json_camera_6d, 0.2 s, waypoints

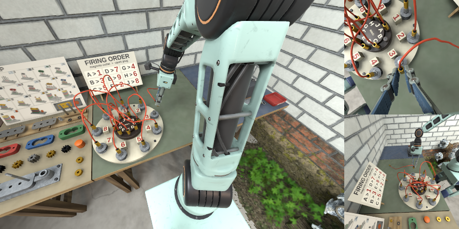R -74 -73 653, -28 63 72, -5 -76 65, 16. Base. Camera 587, 0 -65 -76
{"arm": {"position": [-0.074, -0.073, 0.653], "rotation": [-0.958, -0.149, -0.245, -0.047, -0.761, 0.647], "gripper": 0.016}, "base": [0.000, 0.000, 0.000]}

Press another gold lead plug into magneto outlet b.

{"arm": {"position": [-0.119, -0.066, 0.647], "rotation": [-0.887, -0.154, -0.435, -0.186, -0.744, 0.642], "gripper": 0.000}, "base": [0.000, 0.000, 0.000]}
